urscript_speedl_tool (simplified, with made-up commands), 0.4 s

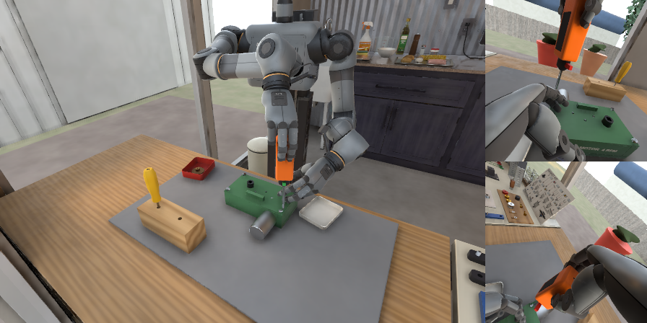R 85 289 513, 0 100 0, -2 0 -100, 36, tips 22 20 123, 26 73 125, 6 71 125, -14 43 56. L 115 462 599, -75 61 26, 33 1 94, 79, tips 17 1 124, 28 -95 125, 6 -94 124, -13 -40 66. Camera 548, -2 53 85, 100 4 0

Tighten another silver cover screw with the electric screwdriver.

right: speedl(in_tool([0.000, 0.001, -0.005, 0.00, 0.00, 0.00]), a=5)
right: rq_move(201)
right: set_thumb([-0.004, 0.000, 0.000])
right: set_index([0.000, 0.000, 0.000])
right: set_middle([0.002, 0.002, 0.001])
right: set_ring([0.000, 0.000, 0.000])
left: speedl(in_tool([0.000, 0.000, 0.000, 0.00, 0.00, 0.00]), a=5)
left: rq_move(44)
left: set_thumb([0.000, 0.000, 0.000])
left: set_index([0.000, 0.000, 0.000])
left: set_middle([0.000, -0.003, -0.002])
left: set_ring([0.000, 0.000, 0.000])
